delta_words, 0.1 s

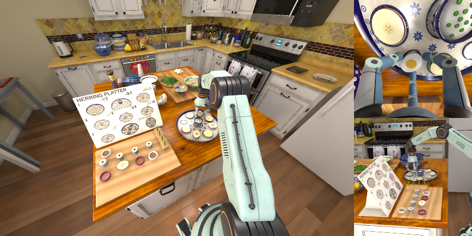R 167 586 658, 0 100 0, -99 0 13, 48, tips 0 -33 147, 27 16 147, -27 15 146. Base. Camera 616, 0 70 72, 100 0 0

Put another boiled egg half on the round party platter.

R right 0 open 8t500497500i504502500m496502500 B500500500
